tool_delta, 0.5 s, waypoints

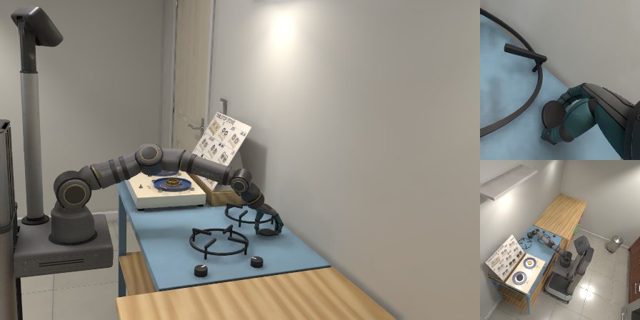R 136 594 1402, 0 100 0, 98 0 20, 52, tips 13 7 104, 18 72 105, 3 72 105. Base. Camera 605, 2 24 97, 100 -7 0

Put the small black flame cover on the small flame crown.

R500500500500500500483t501514499i500491500m500495500 B500500500
